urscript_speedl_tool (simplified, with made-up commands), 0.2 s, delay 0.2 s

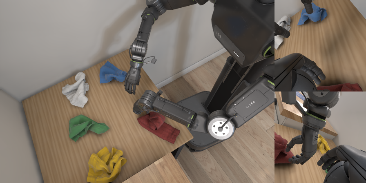R -82 834 483, -6 98 -17, -35 -18 -92, 49, tips 12 8 105, 18 70 106, 3 70 105, -11 71 102, -23 73 92. L -40 916 391, 23 96 -17, 77 -29 -57, 19, tips 12 -24 104, 18 -55 105, 3 -55 105, -10 -56 102, -23 -57 92. Base. Camera 1802, -8 87 48, 100 9 0

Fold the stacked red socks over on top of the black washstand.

right: speedl(in_tool([0.000, 0.000, 0.000, 0.00, 0.00, 0.00]), a=5)
right: rq_move(98)
right: set_thumb([0.000, 0.000, 0.000])
right: set_index([0.000, 0.000, 0.000])
right: set_middle([0.000, 0.000, 0.000])
right: set_ring([0.000, 0.000, 0.000])
right: set_little([0.000, 0.000, 0.000])
left: speedl(in_tool([-0.004, 0.003, -0.005, 0.00, 0.00, 0.00]), a=5)
left: rq_move(194)
left: set_thumb([0.000, 0.000, 0.000])
left: set_index([0.000, 0.000, 0.000])
left: set_middle([0.000, 0.000, 0.000])
left: set_ring([0.000, 0.000, 0.000])
left: set_little([0.000, 0.000, 0.000])
set_base([0.000, 0.000, 0.00])
